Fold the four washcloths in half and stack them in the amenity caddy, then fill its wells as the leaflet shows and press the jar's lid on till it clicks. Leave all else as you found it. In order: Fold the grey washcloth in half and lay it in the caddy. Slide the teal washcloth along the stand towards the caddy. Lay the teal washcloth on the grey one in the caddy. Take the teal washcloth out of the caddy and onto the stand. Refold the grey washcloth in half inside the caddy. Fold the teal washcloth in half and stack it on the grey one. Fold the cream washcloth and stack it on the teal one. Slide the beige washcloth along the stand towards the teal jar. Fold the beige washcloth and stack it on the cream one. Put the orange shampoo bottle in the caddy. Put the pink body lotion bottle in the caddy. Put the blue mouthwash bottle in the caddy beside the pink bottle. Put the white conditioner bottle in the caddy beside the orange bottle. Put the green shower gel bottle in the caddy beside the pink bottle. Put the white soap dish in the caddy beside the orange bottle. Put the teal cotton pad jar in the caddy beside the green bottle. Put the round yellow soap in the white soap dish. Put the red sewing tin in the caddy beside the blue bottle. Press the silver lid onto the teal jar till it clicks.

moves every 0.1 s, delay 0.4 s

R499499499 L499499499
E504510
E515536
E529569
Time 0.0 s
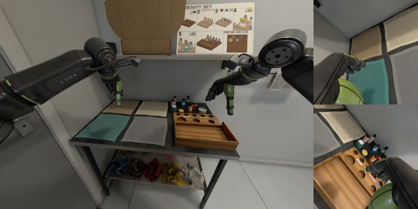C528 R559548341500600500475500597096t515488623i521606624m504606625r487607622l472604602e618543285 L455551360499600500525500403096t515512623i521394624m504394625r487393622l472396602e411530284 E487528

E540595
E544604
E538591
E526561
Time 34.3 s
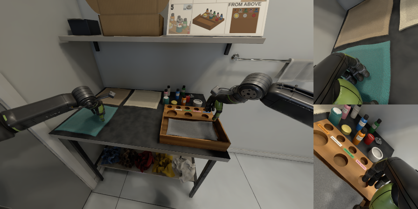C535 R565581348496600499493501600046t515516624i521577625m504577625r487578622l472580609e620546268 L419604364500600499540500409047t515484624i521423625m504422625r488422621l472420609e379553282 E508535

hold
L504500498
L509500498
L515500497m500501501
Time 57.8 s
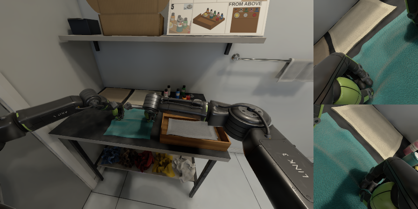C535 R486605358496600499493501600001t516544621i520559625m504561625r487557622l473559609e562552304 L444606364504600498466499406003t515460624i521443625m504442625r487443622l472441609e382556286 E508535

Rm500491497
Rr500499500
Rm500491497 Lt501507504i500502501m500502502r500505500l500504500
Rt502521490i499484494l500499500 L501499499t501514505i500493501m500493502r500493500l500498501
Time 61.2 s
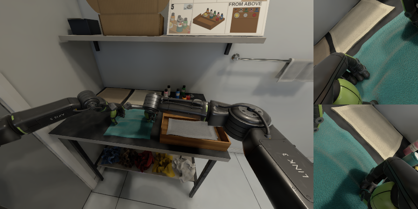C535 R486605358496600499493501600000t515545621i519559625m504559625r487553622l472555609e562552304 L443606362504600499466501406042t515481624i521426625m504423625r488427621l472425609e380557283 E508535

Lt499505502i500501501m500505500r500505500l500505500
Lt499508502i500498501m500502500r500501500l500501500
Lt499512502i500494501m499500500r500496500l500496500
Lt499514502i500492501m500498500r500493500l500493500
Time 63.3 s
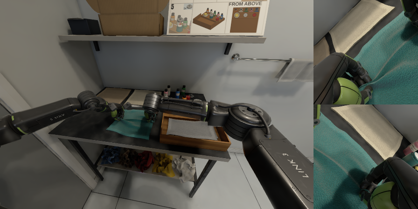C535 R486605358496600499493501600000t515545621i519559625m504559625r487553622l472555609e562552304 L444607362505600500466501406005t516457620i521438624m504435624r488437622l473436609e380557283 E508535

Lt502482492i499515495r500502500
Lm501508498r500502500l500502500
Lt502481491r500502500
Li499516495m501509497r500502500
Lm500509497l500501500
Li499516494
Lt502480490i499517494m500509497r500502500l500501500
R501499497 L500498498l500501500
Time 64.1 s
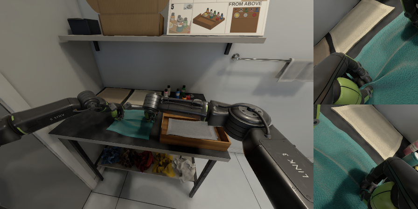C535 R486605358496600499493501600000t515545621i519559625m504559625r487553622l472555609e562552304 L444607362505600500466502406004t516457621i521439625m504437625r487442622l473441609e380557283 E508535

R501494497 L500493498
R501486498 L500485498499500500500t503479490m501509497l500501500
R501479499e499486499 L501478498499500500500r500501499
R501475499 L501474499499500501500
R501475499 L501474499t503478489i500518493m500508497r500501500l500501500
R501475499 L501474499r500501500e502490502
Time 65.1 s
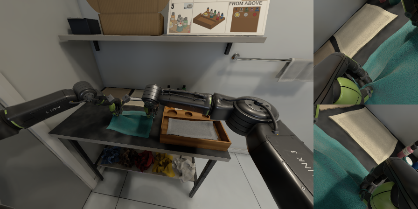C535 R487594357496600499493501600000t515544622i519559625m504558625r487553622l472555609e562544303 L443594362504600498466499406002t516457622i520439625m504440625r487444622l472443609e381552284 E508535

R501476494 L501475494r500501500
R501476493 L501475494
R501476492 L501476493
R501476490 L502476492
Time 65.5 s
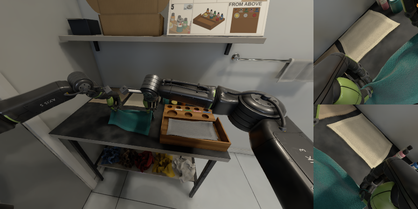C535 R487584356496600499493501600000t515544622i519559625m504558625r487553622l472555609e562540302 L444585361504600498466499406002t516457622i521439625m504440625r487445622l472443609e381550284 E508535

R501476490 L502476492
R501477490 L501478492
R501479491 L501480492
R501483492 L501484493
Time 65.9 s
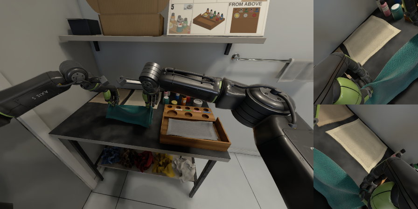C535 R487574353496600499493501600000t515544622i519559625m504558625r487553622l472555609e562535301 L444575358504600498466499406002t516457622i521439625m504440625r487445622l472443609e382547284 E508535

R501488493 L501487495499501500500
R501492496500500501500 L501492497
R501496498e499496498 L501496498
Le499498498
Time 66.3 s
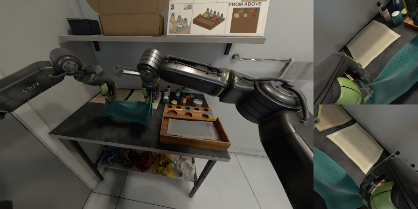C535 R487565350496600499493501600000t515544622i519559625m504558625r487553622l472555609e563530300 L444566356504600498466499406002t516457622i521439625m504440625r487445622l472443609e382545284 E508535

hold
hold
hold
hold
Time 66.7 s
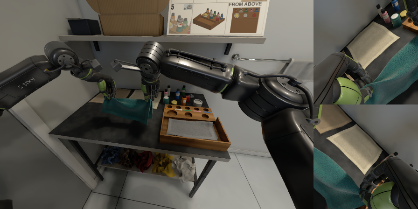C535 R487562348496600499493501600000t515545622i519559625m504558625r487553622l472555609e563528299 L444563355504600497465499406002t516457622i521439625m504440625r487445622l472443609e382543284 E508535

hold
hold
hold
hold
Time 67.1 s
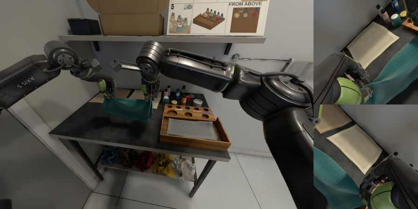C535 R487562348496600499493501600000t515545621i519559625m504558625r487553622l472555609e563528299 L444563355504600497465499406002t516457622i521439625m504440625r487445622l472443609e382543284 E508535

hold
hold
hold
hold
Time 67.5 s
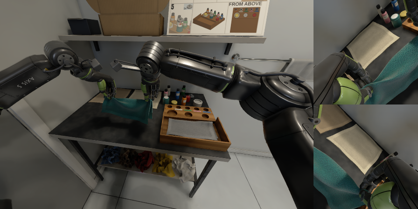C535 R487562348496600499493501600000t515545621i519559625m504558625r487553622l472555609e563528299 L444563355504600497465499406002t516457622i521439625m504440625r487445622l472443609e382543284 E508535

hold
hold
hold
hold
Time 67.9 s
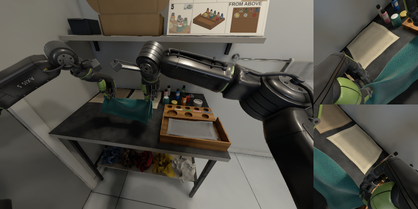C535 R487562348496600499493501600000t515545621i519559625m504558625r487553622l472555609e563528299 L444563355504600497465499406002t516457622i521439625m504440625r487445622l472443609e382543284 E508535

R501498498 L502499498
R506495497 L507497497
R513492495 L513496495
R520490492 L519494492
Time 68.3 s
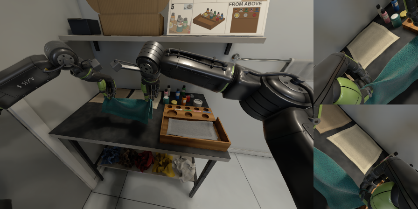C535 R487562348496600499493501600000t515545622i519559625m504558625r487553622l472555609e563528299 L444563355504600497465499406002t516457622i521439625m504440625r487445622l472443609e382543284 E508535

R524489490 L524494490
R526492490 L526496490
R526496491 L526498491
R527498491 L527499491
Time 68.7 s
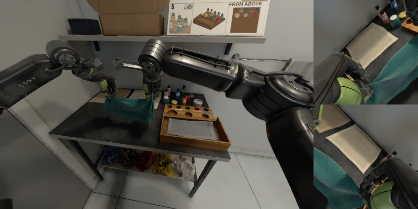C535 R490561347496600499493501600000t515545621i519559625m504558625r487553622l472555609e568528298 L448563353504600497465499406002t516457622i521439625m504440625r487445622l472443609e384542286 E508535

R528498491 L527499491
R528498491 L528498492
R528498492e524500489 L528498492
R528498492 L528499492e515491511
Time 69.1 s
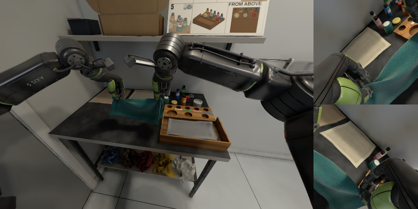C535 R501558344495600499493501600000t515545621i519559625m504558625r487553622l472555609e578528296 L458562350504600497465499406002t516457622i521439625m504440625r487445622l472443609e388540291 E508535

R528498492 L528500491
R529498492 L529499491
R529499492 L529500492
R529499492 L529500493
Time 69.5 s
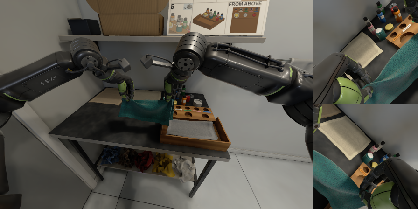C535 R513557341495600499493501600000t515545621i519559625m504558625r487553622l472555609e589528291 L470561347504600497465499406002t516457622i521439625m504440625r487445622l472443609e393537296 E508535

R529499492 L529500493
R529498492 L528499492
R528498493 L528500492
R528499492 L528500492
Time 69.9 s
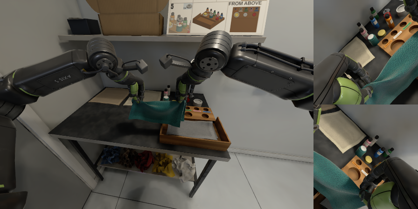C535 R525557338495600499493501600000t515545621i519559625m504558625r487553622l472555609e599531286 L482562344504600497465499406002t516457622i521439625m504440625r487445622l472443609e401534301 E508535

R528500492 L528500493
R529500492e520504480 L529500493
R531499492 L531501492
R533500492 L532501492
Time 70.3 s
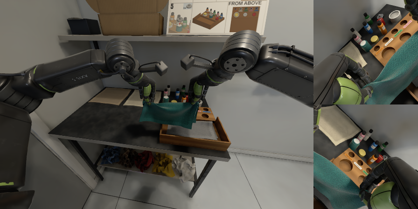C535 R537557335495600499493501600000t515545621i519559625m504558625r487553622l472555609e608534279 L494562341504600497465499406002t516457622i521439625m504440625r487445622l472443609e411531306 E508535

R533503492 L533502492
R529503493 L529503493
R523504493 L522505493
R514508495 L513509494
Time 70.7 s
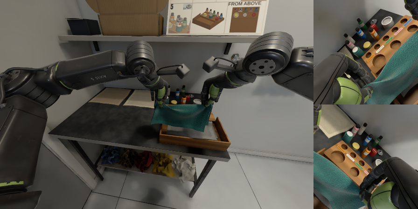C535 R550558332495600499493501600000t515545621i519559625m504558625r487553622l472555609e617537270 L507563338504600497465499406002t516457622i521439625m504440625r487445622l472443609e423529310 E508535

R505513497 L505513496
R501518498 L501519498
R500521498 L500521498
R500519498 L500519498
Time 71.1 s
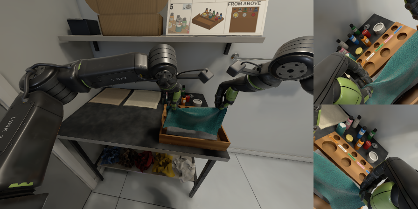C535 R562560329495600499493501600000t515545621i519559625m504558625r487553622l472555609e622541262 L519565336504600498465499406002t516457622i521439625m504440625r487445622l472443609e431528313 E508535

R500514499 L499513499
R499506499 L498506499
hold
hold
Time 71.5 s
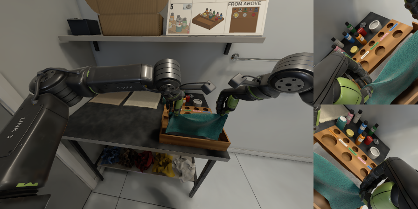C535 R563568329495600499493501600000t515545621i519559625m504558625r487553622l472555609e625545260 L520574335504600497465499406002t516457622i521439625m504440625r487445622l472443609e432532314 E508535

R499499499 L499499499
hold
hold
L498499500
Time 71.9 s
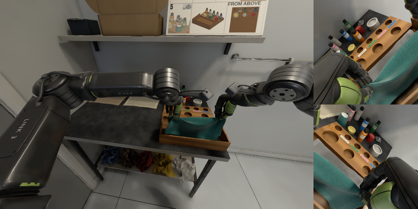C535 R563571329495600499493501600000t515545621i519559625m504558625r487553622l472555609e625546260 L520576335504600498465499406002t516457622i521439625m504440625r487445622l472443609e432533314 E508535

R498499500
hold
L498499499
hold
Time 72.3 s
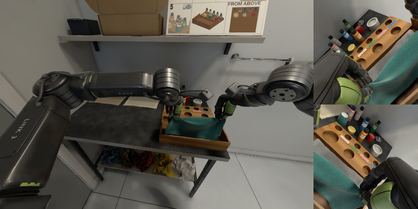C535 R563571329495600499493501600000t515545621i519559625m504558625r487553622l472555609e625546260 L520577335504600498465499406002t516457622i521439625m504440625r487445622l472443609e432533314 E508535

hold
hold
hold
R498502497 L499502498
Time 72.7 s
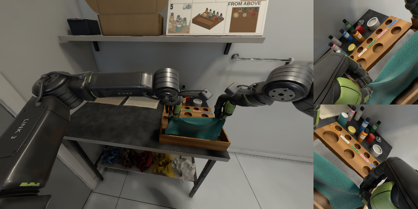C535 R563571329495600499493501600000t515545621i519559625m504558625r487553622l472555609e625546260 L520577335504600497465499406002t516457622i521439625m504440625r487445622l472443609e431533314 E508535

R498506496 L499505497
R499510496 L499509496
R499513497e502503496 L499511497
R499514500e501503498 L499513499
R499513503e500503500 L499513502500499500500
R500512506 L499511504
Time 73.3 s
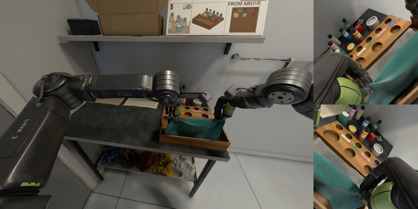C535 R562574328495600499493501600000t515545621i519559625m504558625r487553622l472555609e625547259 L520579334504600497465499406002t516457622i521439625m504440625r487445622l472443609e431534315 E508535

R501509509 L500509506
R501508511 L500507508
R501507512 L500506510
R500507512 L500506510
